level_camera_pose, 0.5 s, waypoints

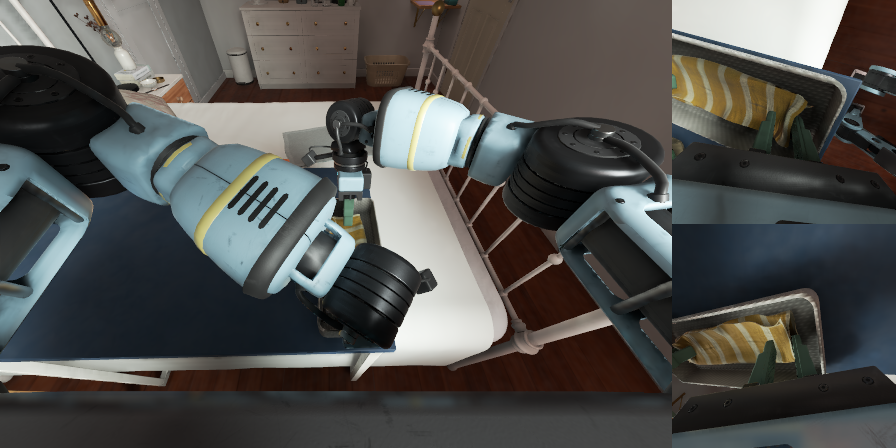R 27 401 341, 0 96 -28, -1 28 96, 24. L 29 401 137, -2 96 28, 3 28 -96, 24. Base. Head 0 52. Camera 1231, 0 78 62, 100 0 0
R507600335500596472499528596024 L507600284498596528503528404024 B500500500 E500500

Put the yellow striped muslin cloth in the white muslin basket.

R507599335500599486499514599024 L508600284499599514503514401024
